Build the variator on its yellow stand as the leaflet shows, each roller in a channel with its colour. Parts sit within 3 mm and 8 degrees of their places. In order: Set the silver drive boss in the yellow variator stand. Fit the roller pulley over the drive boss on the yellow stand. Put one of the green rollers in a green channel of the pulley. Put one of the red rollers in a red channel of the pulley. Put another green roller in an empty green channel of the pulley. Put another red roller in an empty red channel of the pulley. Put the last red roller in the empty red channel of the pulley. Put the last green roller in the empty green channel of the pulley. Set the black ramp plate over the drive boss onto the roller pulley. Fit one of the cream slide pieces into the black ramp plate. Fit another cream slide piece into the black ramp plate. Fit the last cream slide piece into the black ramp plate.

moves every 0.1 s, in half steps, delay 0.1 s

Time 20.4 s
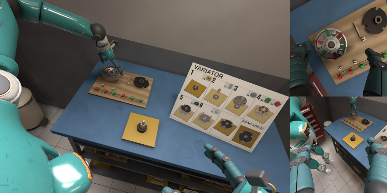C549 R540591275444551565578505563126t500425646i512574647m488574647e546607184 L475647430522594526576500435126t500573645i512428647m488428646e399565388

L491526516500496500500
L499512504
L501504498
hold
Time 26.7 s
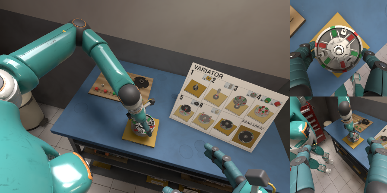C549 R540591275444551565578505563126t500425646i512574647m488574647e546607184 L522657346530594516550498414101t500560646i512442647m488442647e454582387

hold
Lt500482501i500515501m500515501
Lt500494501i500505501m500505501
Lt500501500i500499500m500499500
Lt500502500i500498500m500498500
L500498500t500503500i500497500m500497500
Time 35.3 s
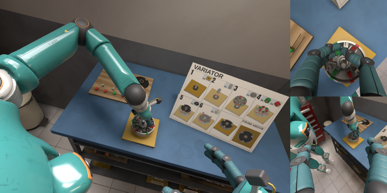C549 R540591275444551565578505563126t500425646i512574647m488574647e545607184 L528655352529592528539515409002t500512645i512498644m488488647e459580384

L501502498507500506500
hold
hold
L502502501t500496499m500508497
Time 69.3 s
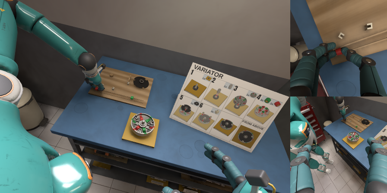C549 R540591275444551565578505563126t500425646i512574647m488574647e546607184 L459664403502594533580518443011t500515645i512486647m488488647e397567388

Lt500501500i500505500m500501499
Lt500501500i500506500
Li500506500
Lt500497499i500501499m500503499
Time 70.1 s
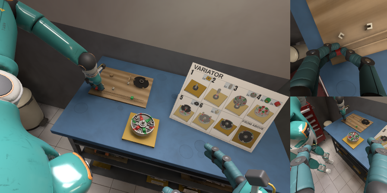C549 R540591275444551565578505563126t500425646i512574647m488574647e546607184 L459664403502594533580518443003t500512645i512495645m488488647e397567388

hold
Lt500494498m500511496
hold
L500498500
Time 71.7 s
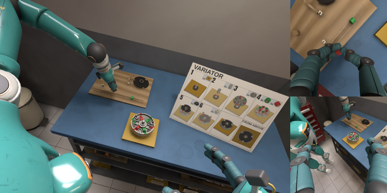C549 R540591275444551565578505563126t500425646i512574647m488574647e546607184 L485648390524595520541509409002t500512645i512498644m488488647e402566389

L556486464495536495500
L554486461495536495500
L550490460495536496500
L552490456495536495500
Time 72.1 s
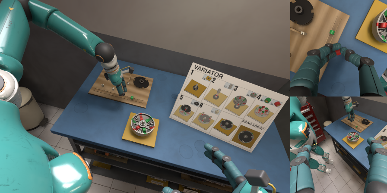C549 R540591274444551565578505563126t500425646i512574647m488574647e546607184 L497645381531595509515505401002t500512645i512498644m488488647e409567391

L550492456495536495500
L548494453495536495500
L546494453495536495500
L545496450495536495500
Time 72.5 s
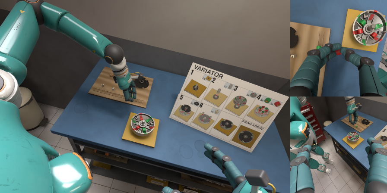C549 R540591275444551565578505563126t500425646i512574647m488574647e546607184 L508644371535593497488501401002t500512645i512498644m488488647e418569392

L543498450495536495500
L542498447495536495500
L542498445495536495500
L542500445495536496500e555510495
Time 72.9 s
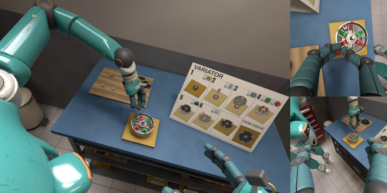C549 R540591275444551565578505563126t500425646i512574647m488574647e546607184 L518643359536592484461499408002t500512645i512498644m488488647e428572392

L542500445495536496500
L542504447495536495500
L536516452495534495500
L525536470497520497500
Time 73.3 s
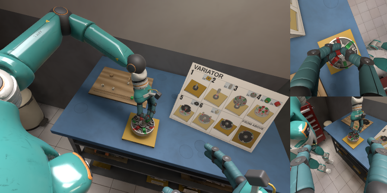C549 R540591274444551565578505563126t500425646i512574647m488574647e545607184 L527644347533590471437498422002t500512645i512498644m488488647e440575391

L512550487
L501540496
L500514500501500498500
L500504500
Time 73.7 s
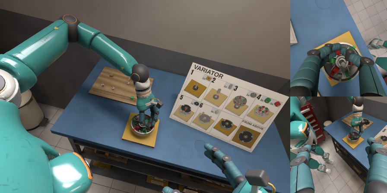C549 R540591275444551565578505563126t500425646i512574647m488574647e546607184 L530652344532589468433498426002t500512645i512498644m488488647e445581390

hold
hold
hold
L499502504
L498506508
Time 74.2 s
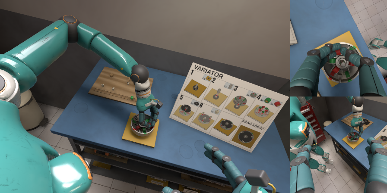C549 R540591275444551565578505563126t500425646i512574647m488574647e545607184 L530652344532589469433498426002t500512645i512498644m488488647e445581390

L498508506502500501500
L500508500504500499500
L501506498507500498500
L500504500512500495500
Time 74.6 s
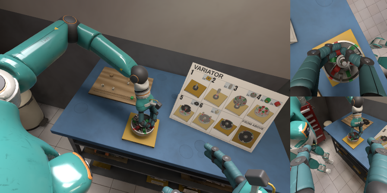C549 R540591275444551565578505563126t500425646i512574647m488574647e545607184 L529654345532590471433500426002t500512645i512498644m488488647e445581390

L501504498519500493500
L499504496524500490500
L496504493525500490500
L496502491525500490500
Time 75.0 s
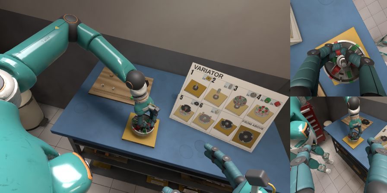C549 R540591274444551565578505563126t500425646i512574647m488574647e545607184 L529655345537591484433515427002t500512645i512498644m488488647e446580390

L500502494516500494500e514492495
hold
hold
hold
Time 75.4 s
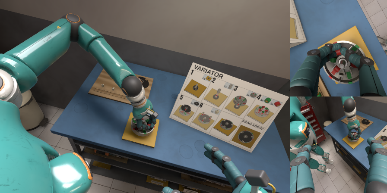C549 R540591275444551565578505563126t500425646i512574647m488574647e546607184 L529655344540591493434524429002t500512645i512498644m488488647e449579389

Lt500496499m500508497
Lt500499499m500503499
Lt500501500i500499500m500499500
Lt500502500i500497500m500498500
L500500500t500503500i500496500m500496500
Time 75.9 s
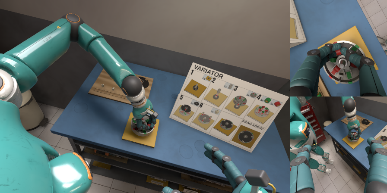C549 R540591275444551565578505563126t500425646i512574647m488574647e546607184 L529655344540591493434524429003t500513645i512498644m488488647e449579389

L501498498i500496500
L502492499t500503500
L500484500m500497500
L499472502t500500499m500497500
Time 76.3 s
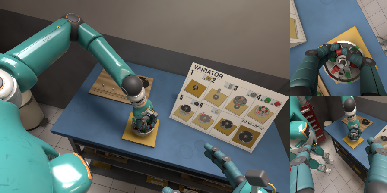C549 R540591275444551565578505563126t500425646i512574647m488574647e546607184 L529655344540591493434524429009t500516645i512494644m488486647e449578389

L500464500t500499500
L500464500i500495501m500499500
L501470502i500494502m500501500
L502482501i500493502
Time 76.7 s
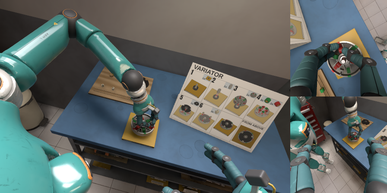C549 R540591274444551565578505563126t500425646i512574647m488574647e546607184 L529648344540591493434524429011t500516645i512493644m488483647e447575389

L500494500m500502500
Lt500501500i500497501
hold
L499500502502500501500t500505501i500495501m500496500
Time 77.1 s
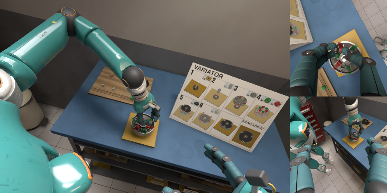C549 R540591275444551565578505563126t500425646i512574647m488574647e546607184 L529645344540591493434524429013t500516645i512486646m488485647e447574389

L494492515505504504500t500508500i500492500m500493499
L488484530510510507500
L478490558516516511500i500495500m500495500
L468504578521520514500
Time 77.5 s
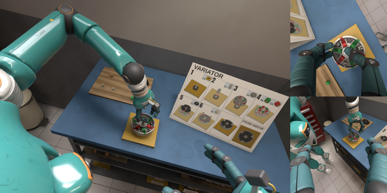C549 R540591274444551565578505563126t500425646i512574647m488574647e546607184 L527643349537593496429525434027t500523645i512479646m488479646e445572389

L464512585522522517500
L465512582522522518500e476488504
L467514582522522517500e479490502
L467516582524522517500e481496503
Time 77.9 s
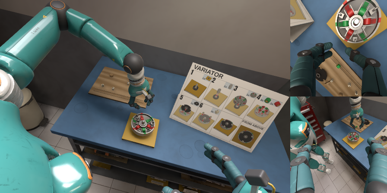C549 R540591275444551565578505563126t500425646i512574647m488574647e546607184 L519645367525597506417524450029t500524645i512478647m488478647e439570390

L465520582524522517500e485500502
L466524580522522517500
L468528576522522517500
L473532567520520516500
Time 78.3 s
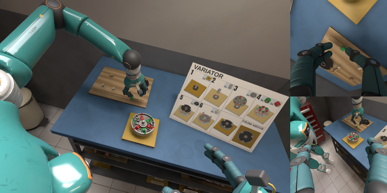C549 R540591275444551565578505563126t500425646i512574647m488574647e545607184 L511650385514597519407520469029t500524645i512478647m488477647e435570391

L481546545514512510500
L490554520
L496538505502502501500
L500516500
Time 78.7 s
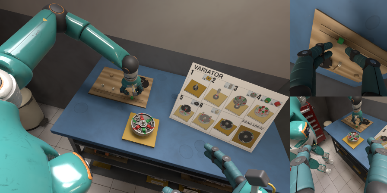C549 R540591275444551565578505563126t500425646i512574647m488574647e545607184 L507660394509596526404515478029t500524645i512478647m488477647e435574392

hold
hold
hold
L499512498500498500500t500496500i500505500m500505500
L499524498
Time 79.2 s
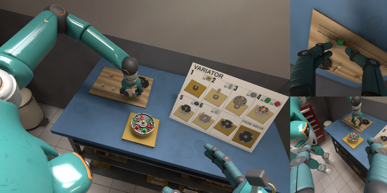C549 R540591275444551565578505563126t500425646i512574647m488574647e545607184 L507661394510596526404516479029t500524645i512478647m488477647e435574392

L498520499498498499500t500496500i500505500m500505500
L500508500t500496500i500505500m500505500
L500502500500500500500t500496500i500505500m500505500
Lt500496500i500505500m500505500
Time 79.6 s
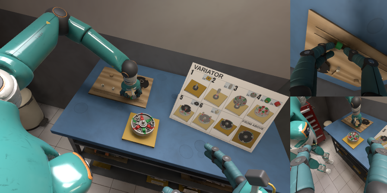C549 R540591275444551565578505563126t500425646i512574647m488574647e545607184 L507664394509596526404516477019t500519645i512483647m488483647e436576392

Lt500496500i500505500m500506500
Lt500496500i500505500m500505500
Lt500496500i500505500m500506500
Lt500501500i500501500m500506500
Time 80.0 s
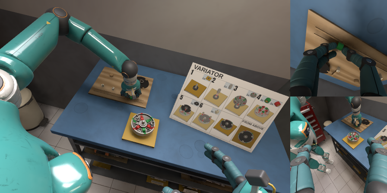C549 R540591275444551565578505563126t500425646i512574647m488574647e545607184 L507664394509596526404515477010t500515645i512488647m488489647e436576392

Li500500499m500506500
Lt500497499i500504498m500501499
Lt500493498i500506498m500502498
Lt500490496i500509497m500504497
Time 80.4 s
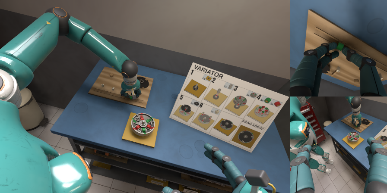C549 R540591275444551565578505563126t500425646i512574647m488574647e545607184 L507664393509596526404515477007t500516645i512489647m488495647e436576392

Lt500491497
Lt500493497i500510496
Lt500494498
hold
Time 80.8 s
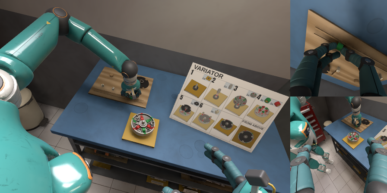C549 R540591275444551565578505563126t500425646i512574647m488574647e545607184 L507664393509596526404515477002t500512645i512488647m488498644e436576392

hold
L500498500
L500490500
L501470498500496500500
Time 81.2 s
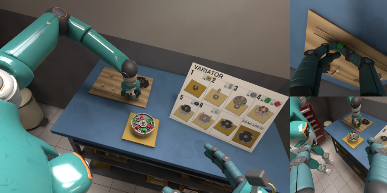C549 R540591275444551565578505563126t500425646i512574647m488574647e545607184 L507664393509596526404515477002t500512645i512489647m488498644e436576392

L502454494501492502500
L504452485501480504500
L506462472500468508500e534482491
L508470465500464508500
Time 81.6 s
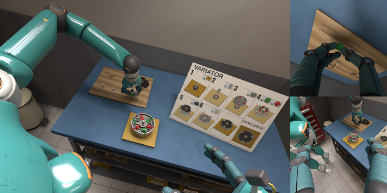C549 R540591275444551565578505563126t500425646i512574647m488574647e545607184 L507656392506596527406514470002t500512645i512489647m488498644e436573391

L511474460500464508500
L509478461500464508500
L508478463500464508500
L508480463499464510500
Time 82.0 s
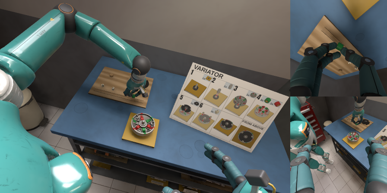C549 R540591275444551565578505563126t500425646i512574647m488574647e545607184 L509650383493596526417509445002t500512645i512489647m488498644e446571389

L508484463499464510500
L508486463500464508500
L508486463500464508500
L508488463500464508500
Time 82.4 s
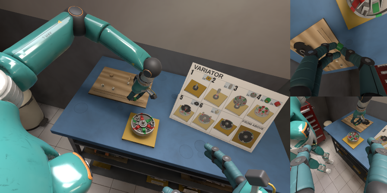C549 R540591275444551565578505563126t500425646i512574647m488574647e545607184 L510646375480595522434504425002t500512645i512489647m488498644e455571385

L508490463500464508500
L509492461500464508500
L510494463500464508500
L508496463500464508500
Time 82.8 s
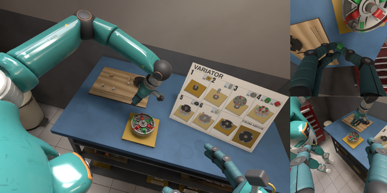C549 R540591275444551565578505563126t500425646i512574647m488574647e545607184 L512644366469594515457500410002t500512645i512489647m488498644e462571381

L508498463500464508500e530500481
L509500459500464508500
L510502455500464508500
L507508460500464508500
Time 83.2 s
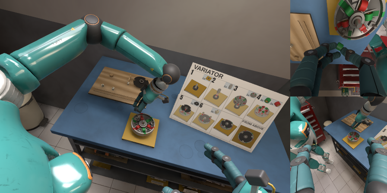C549 R540591275444551565578505563126t500425646i512574647m488574647e546607184 L514643357460592505484498401002t500512645i512489647m488498644e469572377

L504520470500466508500
L503536482499478504500
L502548492
L501536496i500511496
